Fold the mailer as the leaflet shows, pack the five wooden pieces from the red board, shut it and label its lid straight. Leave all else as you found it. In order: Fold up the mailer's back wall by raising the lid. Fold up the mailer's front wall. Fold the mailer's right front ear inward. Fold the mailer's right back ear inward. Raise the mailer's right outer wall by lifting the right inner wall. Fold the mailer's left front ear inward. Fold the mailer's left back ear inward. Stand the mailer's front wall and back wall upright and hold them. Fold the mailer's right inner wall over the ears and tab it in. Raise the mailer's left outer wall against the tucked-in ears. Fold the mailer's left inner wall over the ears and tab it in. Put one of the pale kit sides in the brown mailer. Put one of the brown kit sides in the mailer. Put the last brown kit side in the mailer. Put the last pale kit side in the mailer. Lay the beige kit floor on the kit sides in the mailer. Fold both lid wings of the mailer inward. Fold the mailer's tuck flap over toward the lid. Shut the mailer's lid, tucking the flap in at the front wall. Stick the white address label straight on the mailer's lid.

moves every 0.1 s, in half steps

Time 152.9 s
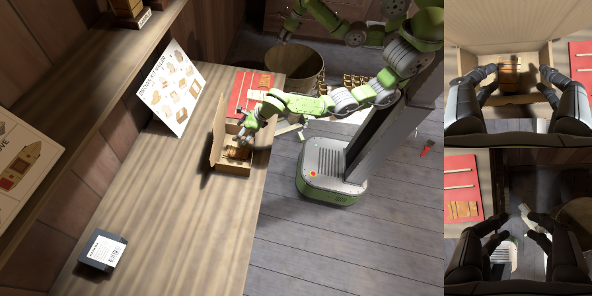C555 R579710579467594509527500596032t518476646i518524647m482524646r482476647e664683545 L516714422454588514530500595071t519543647i518457646m482456647r482543647e614683430

L566486593501502499500
L567498598501510499500
L567500598501520499500
L567502595501534499500
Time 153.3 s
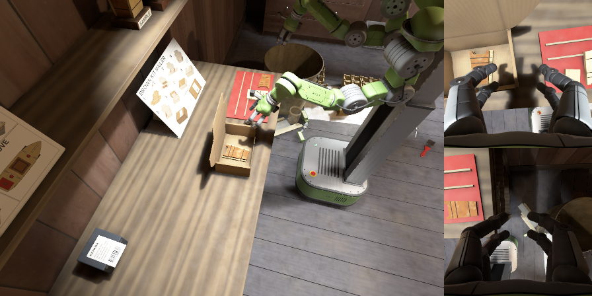C555 R579710579467594509527500596032t518476646i518524647m482524646r482476647e664683546 L530713442456588518539500592071t519543647i518457646m482456647r482543647e627687437

L564502595501546499500
Re499498501 L557504599501552499500e524514515
L550506604503554500500e512514517
L539512607503554500500e500508514
